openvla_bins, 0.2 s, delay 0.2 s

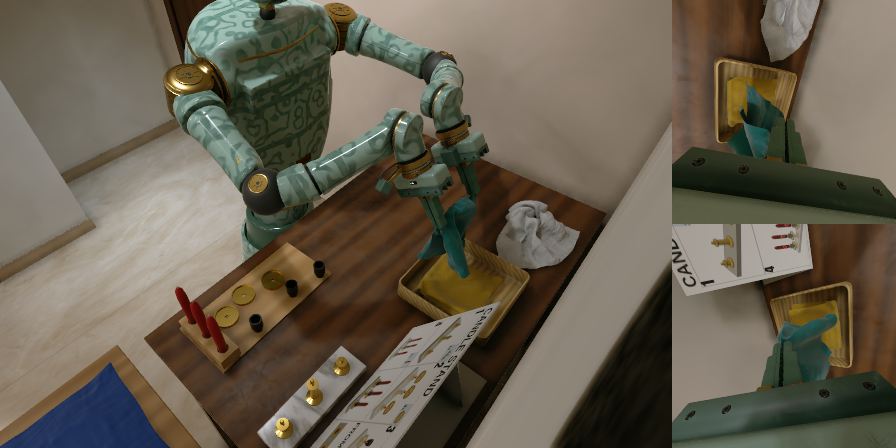R 216 -6 885, 43 84 33, -60 -1 80, 2. L 310 -81 954, 42 85 32, 61 0 -79, 1. Base. Camera 897, -2 -69 -72

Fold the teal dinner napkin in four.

125 120 125 129 128 130 5 122 124 130 114 121 137 0 128 128 128
